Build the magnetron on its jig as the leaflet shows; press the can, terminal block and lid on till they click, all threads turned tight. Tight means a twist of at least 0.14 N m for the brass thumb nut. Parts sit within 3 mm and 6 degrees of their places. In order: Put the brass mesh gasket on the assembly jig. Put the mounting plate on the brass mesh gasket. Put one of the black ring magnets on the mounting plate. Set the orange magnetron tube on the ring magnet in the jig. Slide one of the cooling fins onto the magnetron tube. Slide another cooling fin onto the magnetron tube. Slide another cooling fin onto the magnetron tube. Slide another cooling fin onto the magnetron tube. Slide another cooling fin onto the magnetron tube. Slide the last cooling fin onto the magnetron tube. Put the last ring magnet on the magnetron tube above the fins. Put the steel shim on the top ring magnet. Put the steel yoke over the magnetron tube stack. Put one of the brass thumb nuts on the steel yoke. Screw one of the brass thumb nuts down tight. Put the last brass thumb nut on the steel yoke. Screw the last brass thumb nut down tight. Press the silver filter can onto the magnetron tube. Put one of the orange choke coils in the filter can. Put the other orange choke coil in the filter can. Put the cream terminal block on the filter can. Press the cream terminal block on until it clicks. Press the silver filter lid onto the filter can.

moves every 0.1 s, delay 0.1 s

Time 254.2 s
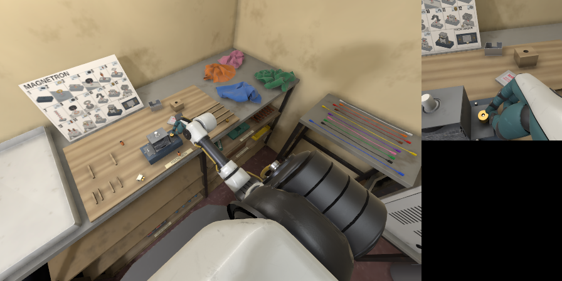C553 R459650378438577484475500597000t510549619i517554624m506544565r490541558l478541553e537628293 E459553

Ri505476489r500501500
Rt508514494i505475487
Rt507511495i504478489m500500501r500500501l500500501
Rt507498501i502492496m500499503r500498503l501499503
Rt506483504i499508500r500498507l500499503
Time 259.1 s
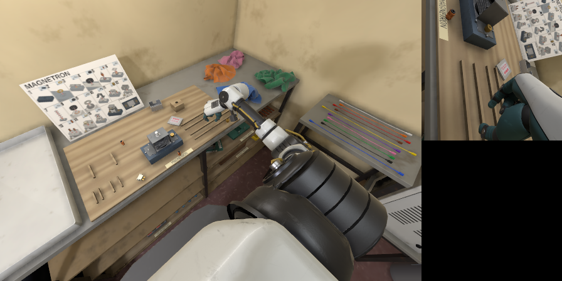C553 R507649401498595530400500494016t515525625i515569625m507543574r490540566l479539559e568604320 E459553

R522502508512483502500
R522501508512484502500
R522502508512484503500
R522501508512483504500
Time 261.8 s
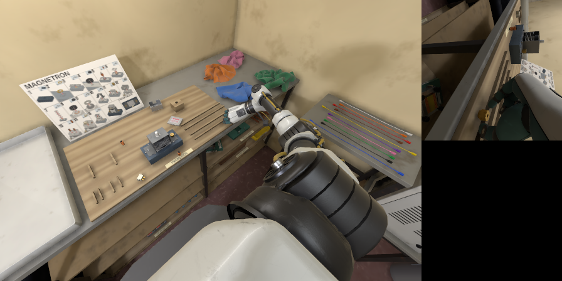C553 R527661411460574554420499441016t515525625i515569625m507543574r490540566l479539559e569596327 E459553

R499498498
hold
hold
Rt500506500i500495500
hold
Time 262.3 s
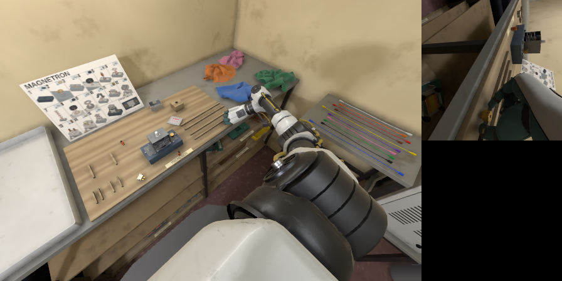C553 R527661411460574554420500441015t515526625i515568625m507543574r490540566l479539559e569596327 E459553

Rt500506500i500495500
Rt500506500i500495500
Rt499505500i500495500
Rt499506500i500495500
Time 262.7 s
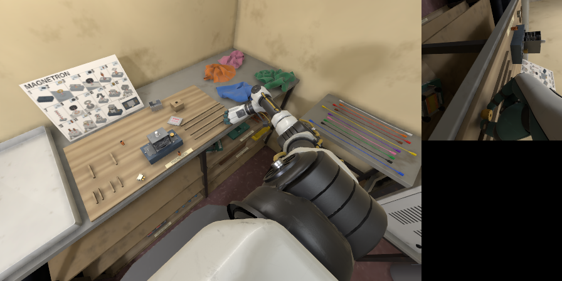C553 R527661411460574554420500441005t515533625i515562626m507543574r490540566l479539559e569597327 E459553

Rt500504499i500497499
Rt502510497i502491497m500500498r500501499l500501499
Rt503516494i503485494m500500497r500500497l501500497
Rt502518493i503483493
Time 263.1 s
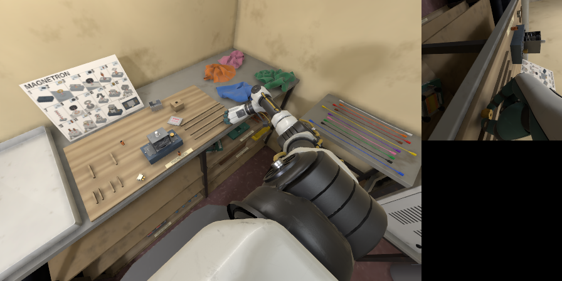C553 R527661411460574554420500441002t515535625i516561625m507543573r490540565l479539558e569597327 E459553

R500497499i503482494m500500497r500500497l501501497
R500495499m500500497r500500497l501500498
R499489499m500500497l500500498
R499483498500501499500m500500497r500500497l500500498
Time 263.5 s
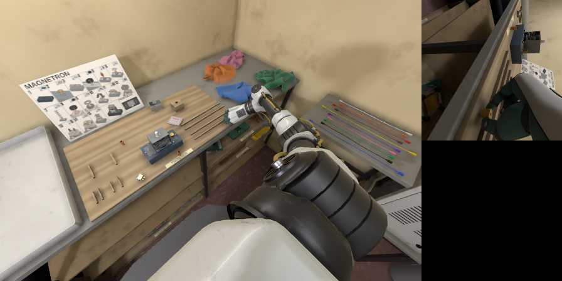C553 R527660411460574554420499441002t515536624i517560626m507544569r491540561l479539555e570596326 E459553

R501482496499503496500
R502486492496506491500t503517494i501482493m500500497r499500497l500501498
R502491490494509488500
R502494489493511485500t504517494m500500497r500501498l500501498
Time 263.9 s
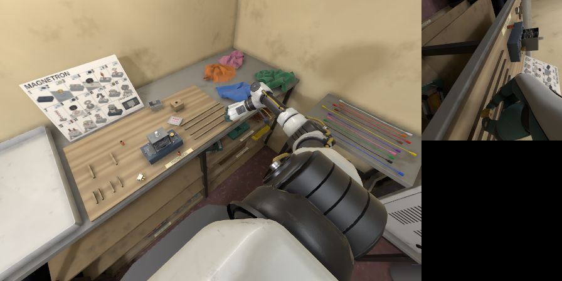C553 R528655409472580552416505447002t515535624i515560626m507544566r490540558l479540552e577593324 E459553

R503496489493512485500
R503497489493513485500
R502497490493514486500t502517494m500501498r499501499l500501499
R501497491494515487500
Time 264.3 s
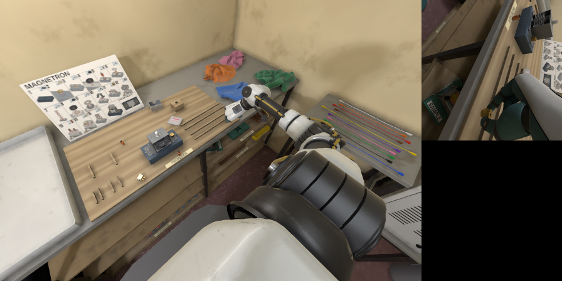C553 R531655405498588547410519460002t517535624i515560626m507544564r490541557l479541551e580593321 E459553

R501497492496517488500
R501497493499518490500t501517494r500502499
R500496495501519492500
R498496496503518494500
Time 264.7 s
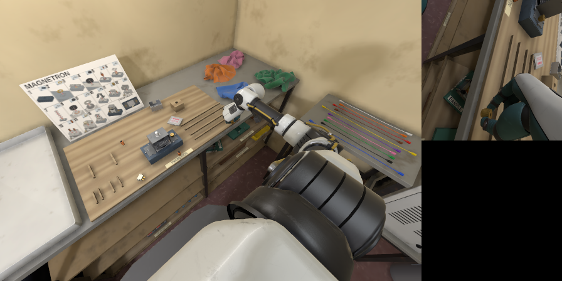C553 R532654402521588542407531482002t516535624i515560626m507545563r490543556l478542551e580597319 E459553

R498495497505518495500
R498494498505518495500
R497492498506518496500
R496490498506518498500
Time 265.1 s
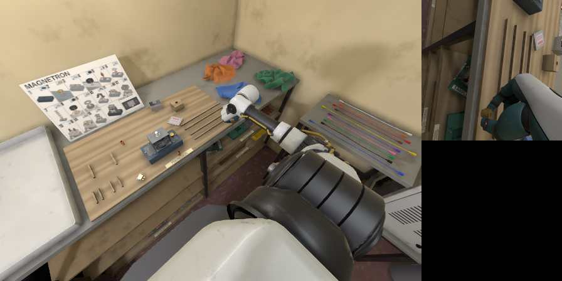C553 R532652402537584540407537508002t516535624i515560626m507545563r490543556l478542550e578602315 E459553

R496488497506518500500
R496485498506518501500
R496483497507517502500
R495481496508517504500
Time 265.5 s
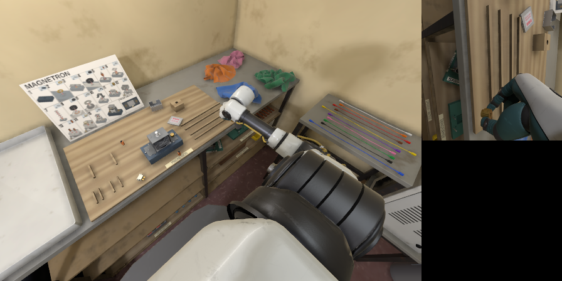C553 R531647401546581537412534533002t516535624i515560626m507545563r490543556l478542550e577605313 E459553

R495480496509516505500
R494477496510515506500
R494476496511515506500
R494476496512515506500
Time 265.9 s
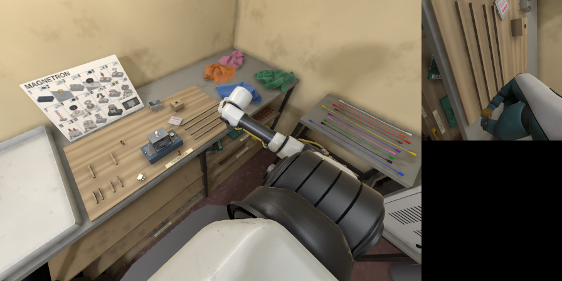C553 R529638400547580538419521555002t516535624i515560626m507545563r490543556l478542550e578605311 E459553

R494478495511515505500
R494479495511514504500
R494480496510513503500
R495483497509511502500
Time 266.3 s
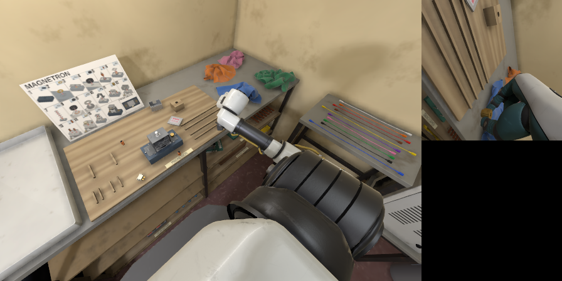C553 R527630398550577540431507572002t516535624i515560626m507545563r490543556l478542550e574610308 E459553

R496486498508508501500
R497490498506506501500
R498493498503504500500t500517494
hold
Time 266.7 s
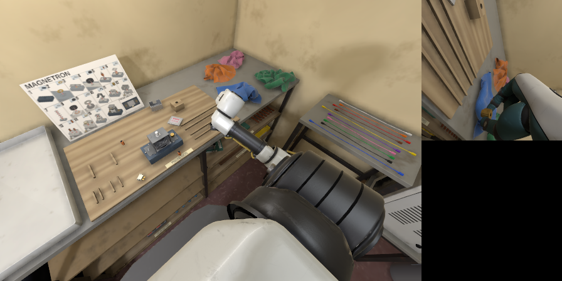C553 R527626398552575541438500579002t516535624i515560626m507545563r490543556l478542550e569614306 E459553

hold
hold
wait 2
R498499500
hold
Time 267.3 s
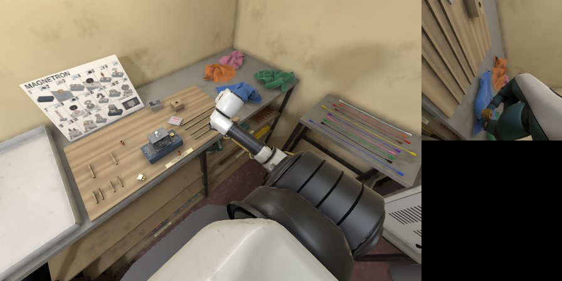C553 R527626398553574541438500579002t515535624i515560626m507545563r490543556l478542550e568615306 E459553

hold
hold
hold
B499500506
B497499516
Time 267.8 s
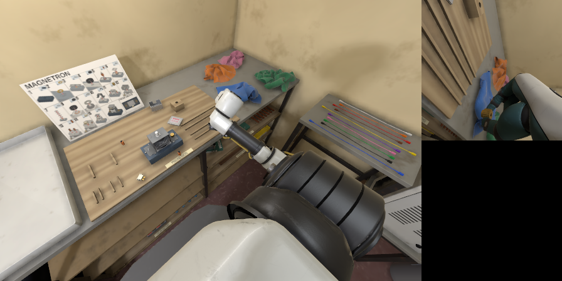C553 R526626398553574541438500579002t515535624i515560626m507545563r490543556l478542550e568615306 E459553

B494499528
B491499539
B489498549
B487497558
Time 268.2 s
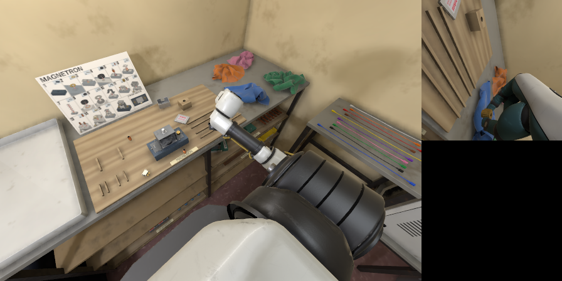C553 R527626398553574541438500579002t515535624i515560626m507545563r490543556l478542550e568615306 E459553

B486497565
B485497572
B484496577
B483496578
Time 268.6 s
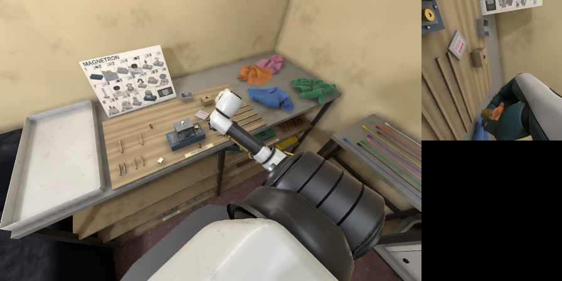C553 R527626398553574541438500579002t515535624i515560626m507545563r490543556l478542550e567615307 E459553

B483496578
Rt502516495 B483496579
B484496576
R499499500 B485496573
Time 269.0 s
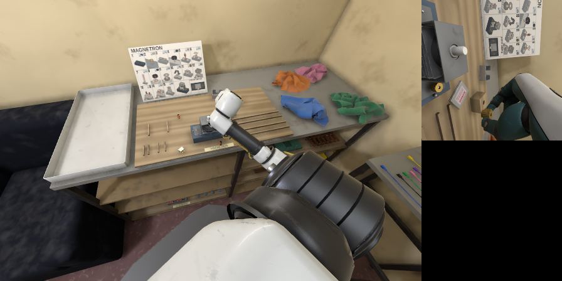C553 R526626398553574541438500579002t515535624i516560625m507545563r490543556l478542550e567615307 E459553

B486497566
Rt503517494 B487498559
B489498549
B492498540
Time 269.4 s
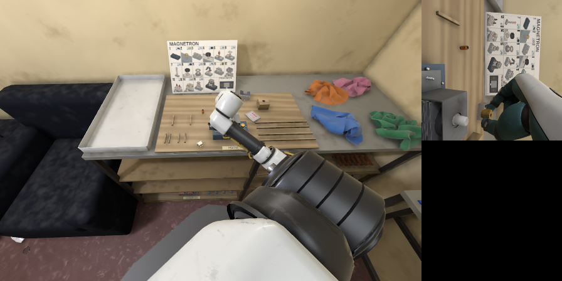C553 R526626398553574541438500579003t515535625i516560625m507545563r490543556l478542550e567615307 E459553

B494499530
B496499518
hold
hold
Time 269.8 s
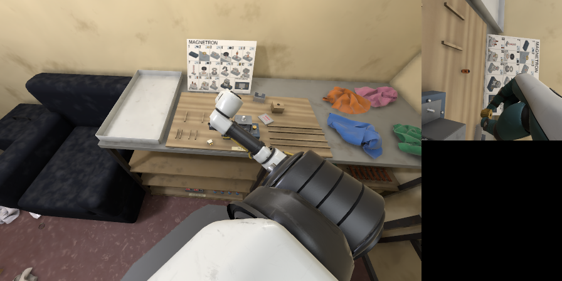C553 R526626398553574541438500579003t516535625i516560625m507545563r490543556l478542550e568615306 E459553

hold
hold
R499502498500504500500
R499506497500509500500
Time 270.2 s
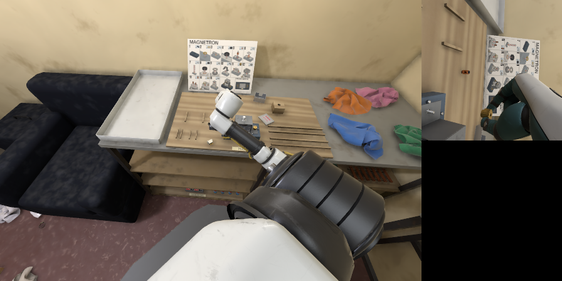C553 R527626398553574541438500579003t516535625i516560625m507545563r490543556l478542550e567616305 E459553

R498510496500515500500
R497511496500519500500
R497513496500521500500
R497514495500521499500
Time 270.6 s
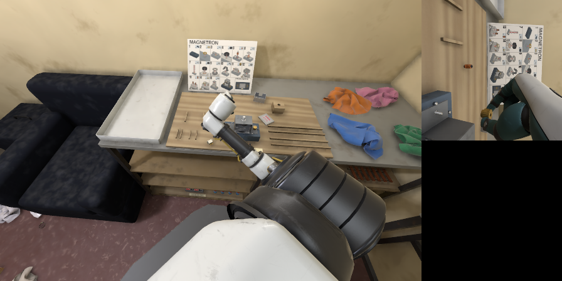C553 R526631396560575529457500590003t516535625i516560625m507545563r490543556l478542550e552623303 E459553

R498514495501521499500
R499514495501521499500
R499514495500520500500
R499513495500519500500
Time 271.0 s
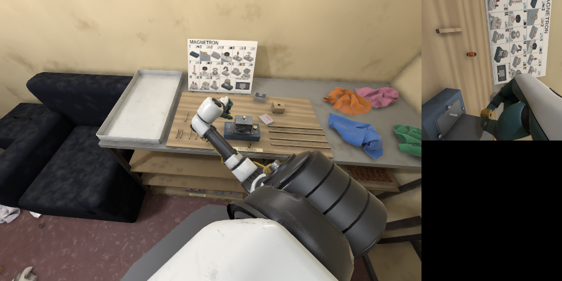C553 R527637394566574511484500599003t516535625i516560625m507545563r490543556l478542550e539625303 E459553

R499511496500517500500
R499509497500514499500
R500511497500509499500
R500512498500505500500
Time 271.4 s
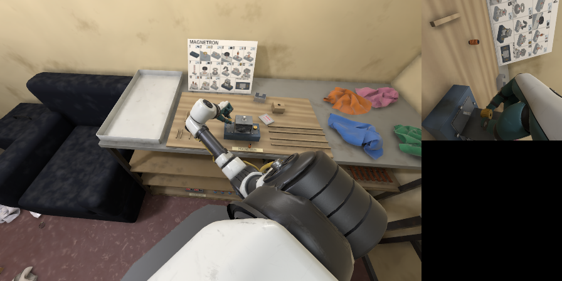C553 R526642392567574496506500600003t516535625i516560625m507545563r490543556l478542550e532624304 E459553

R500508498
hold
hold
hold
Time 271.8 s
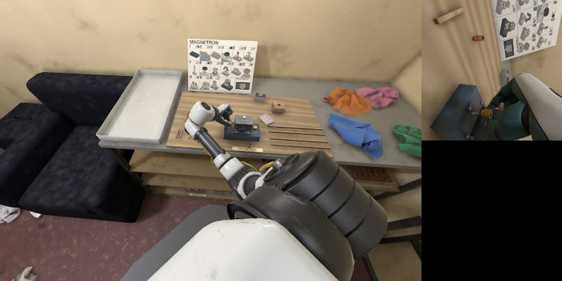C553 R526645392567574494509500600003t516535625i516560625m507545563r490543556l478542550e532625304 E459553

hold
hold
R500498499
hold
Rt500517494i503482493
R500498499
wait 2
